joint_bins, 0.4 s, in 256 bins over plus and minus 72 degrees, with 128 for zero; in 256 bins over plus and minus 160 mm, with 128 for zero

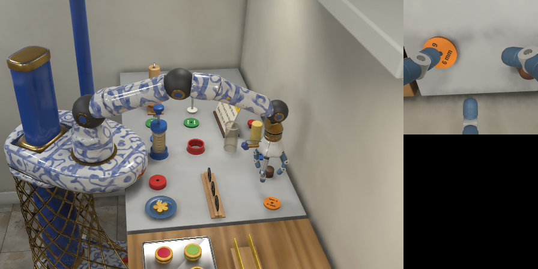R joints -11 58 20 58 -18 67 -61, 633 208 108, 0 0 -100, 0 100 0, 71, tips 0 -43 147, 38 21 147, -38 22 147. Torso joints 591. Base. Camera 898 -1050 1165, -31 75 -59, 91 41 4

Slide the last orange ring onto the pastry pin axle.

130 148 127 104 127 131 117 127 128 128 128 128 128 128 128 128 128 128 128 128 128
